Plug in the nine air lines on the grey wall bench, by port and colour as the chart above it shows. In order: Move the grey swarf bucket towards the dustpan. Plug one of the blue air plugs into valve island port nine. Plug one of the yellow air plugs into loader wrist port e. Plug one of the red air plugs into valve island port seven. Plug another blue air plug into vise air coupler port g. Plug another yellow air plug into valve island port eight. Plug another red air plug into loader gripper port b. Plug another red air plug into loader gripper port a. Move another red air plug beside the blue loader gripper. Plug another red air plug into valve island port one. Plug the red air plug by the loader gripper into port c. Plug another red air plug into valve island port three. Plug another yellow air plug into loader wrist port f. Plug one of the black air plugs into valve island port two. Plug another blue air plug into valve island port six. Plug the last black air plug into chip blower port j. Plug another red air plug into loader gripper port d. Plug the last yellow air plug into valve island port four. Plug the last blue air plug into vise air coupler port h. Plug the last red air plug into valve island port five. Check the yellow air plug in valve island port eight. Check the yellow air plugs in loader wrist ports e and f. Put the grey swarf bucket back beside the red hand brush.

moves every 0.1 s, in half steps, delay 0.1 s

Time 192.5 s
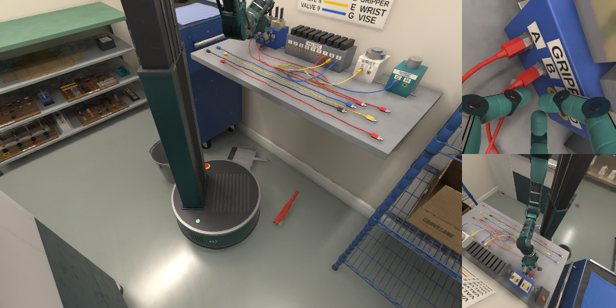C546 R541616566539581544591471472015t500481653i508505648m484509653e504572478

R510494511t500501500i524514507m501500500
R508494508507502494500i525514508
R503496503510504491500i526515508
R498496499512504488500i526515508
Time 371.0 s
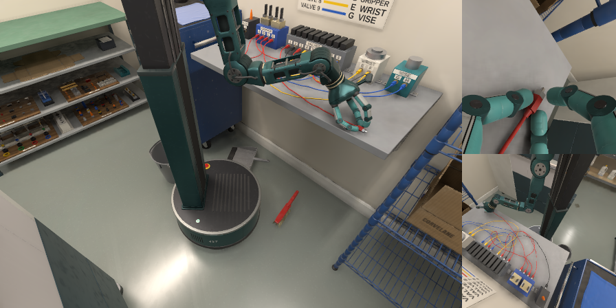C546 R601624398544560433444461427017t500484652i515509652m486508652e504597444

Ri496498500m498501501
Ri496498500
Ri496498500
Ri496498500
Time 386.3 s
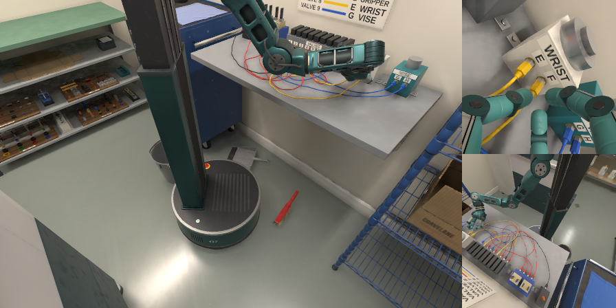C546 R624611462566547559575456451017t500483652i515508652m485509653e536583436

R512522512
R512528514
R509526510
R506518502
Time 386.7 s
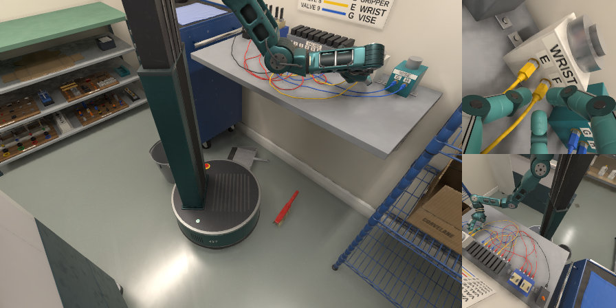C546 R626616464566548558575456451020t500482653i516509652m484509653e538582437

hold
hold
Rt500499499
R499500502t500503500i498499500m503498500
Rt500505500i496498500m505497500
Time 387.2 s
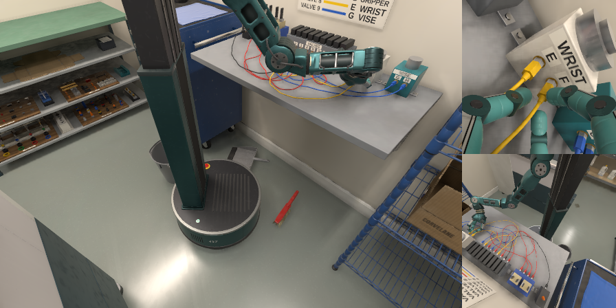C546 R627617464566547558575456451020t500482653i516509652m484509653e538582437

hold
Rt500505500i496498500m505497500
Rt500505500i500500499m505497500
Rt500505500i501500500m505497500
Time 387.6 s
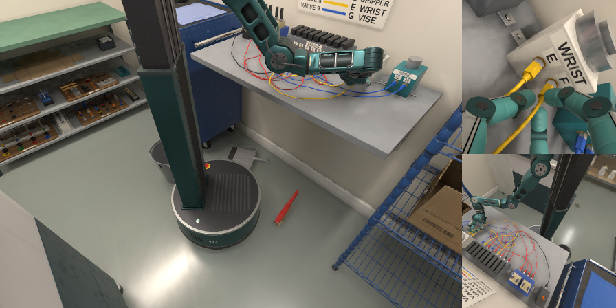C546 R626617464566548558575456451011t500487653i513508653m489506653e538582437

Rt500505500m505497500
Rt500506499m506497499
Rt500507499m507496499
Rt500508496i493496496m510494494
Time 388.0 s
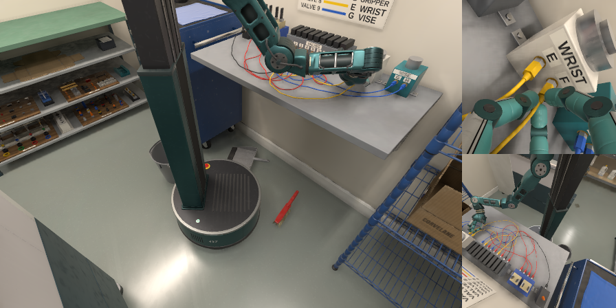C546 R626617464566548558575456451007t500491654i514508653m491505654e538582437

Rt500520488i478487486m525486482
Rt500531478i467481474m536479467
R503502503t500529481i471483478m535480470
R506500507t500525484i482490487m530483476
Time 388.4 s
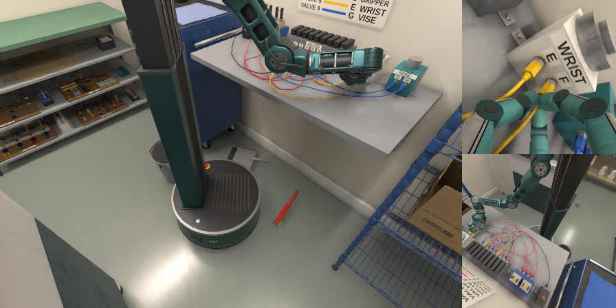C546 R626617464566547558575456451000t500491654i504503648m492505654e538582437

R510500511t500521488i487493492m526485482
R515498515t500517491i492495496m521488487
R519496517t500513494i497498499m516491491
R519498517t500510496i501500502m512493494
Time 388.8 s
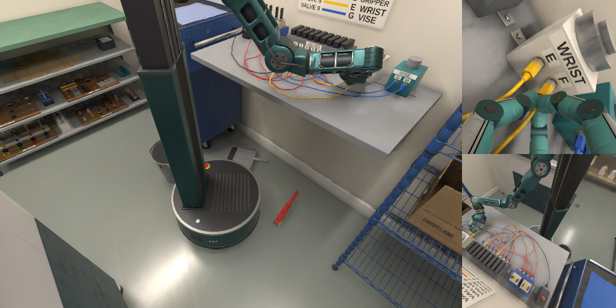C546 R626617464566548558575457451000t500491654i504502648m492505654e538582437

Rt500510495i501500501
R512502512
R509504508
R504504506
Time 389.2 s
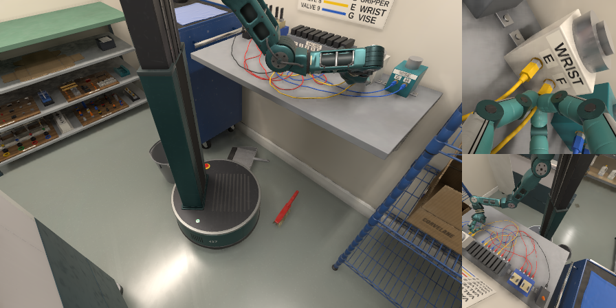C546 R627616464566548558575457451000t500491654i506503649m492505654e538582437

R501506503
hold
R503504503
R503502503
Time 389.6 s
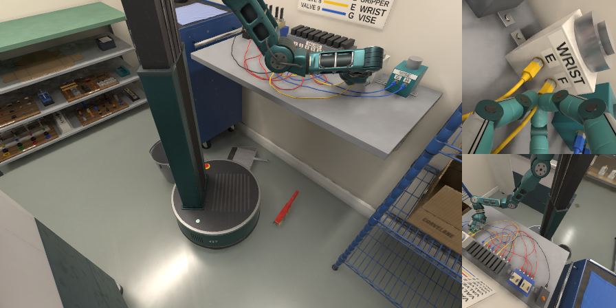C546 R626617464566547558575456451001t500491654i507504649m492505654e538582437

hold
Rt500510495m511493493
R504502502t500506496i501500500m507496495
R502502501t500498498i505503502m499500497
R500500500t500492498i508505503m494504498
R498498499t500491499i508505503m493504499
R495484496m493504500
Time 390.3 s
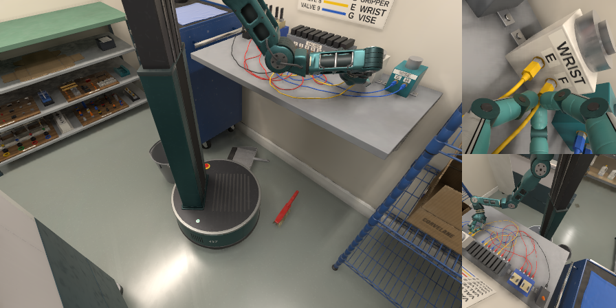C546 R626617464566548558575456451008t500487652i510506651m489506652e537582437

R493470497i506503502m497502500
R485468504i503502501
R477476514t500501500i501500500
R469490521
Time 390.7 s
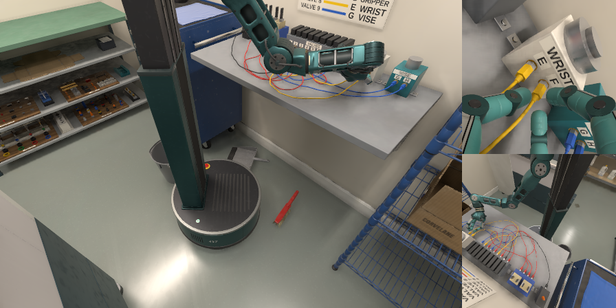C546 R625612463566548558575456451020t500482652i516509653m485509652e536583437

R468498523
R478502516
Ri499500500
hold
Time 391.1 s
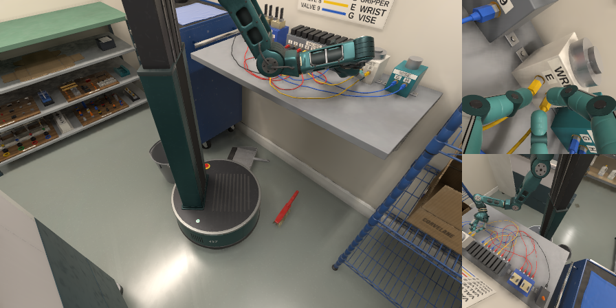C546 R619611467566548558575456451019t500483652i516509652m485509652e531587440

hold
hold
R506510507t500499500
R510522513i501500500
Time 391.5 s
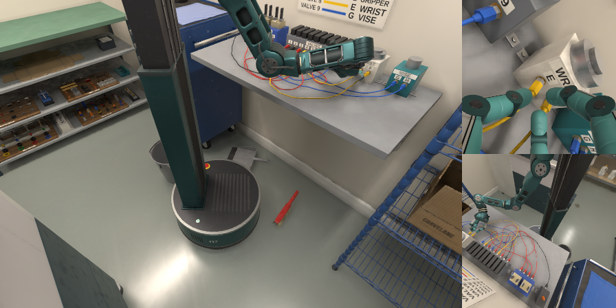C546 R619611467566548558575456451018t500483652i515509652m485509652e531587440

R510530513
R508528508
R505518504
Rm499501501
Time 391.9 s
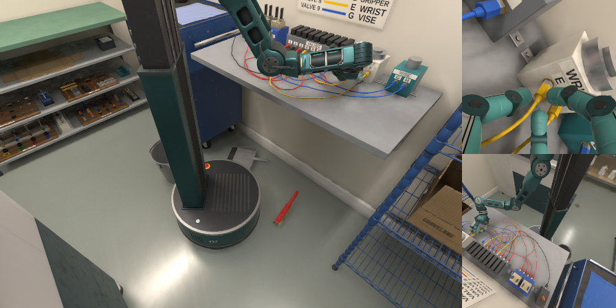C546 R621616470566547558575456451019t500482652i516509652m485509652e532586440

hold
hold
Rt500504500i496498500m504498500
hold
Rt500504500i496498500m504498500
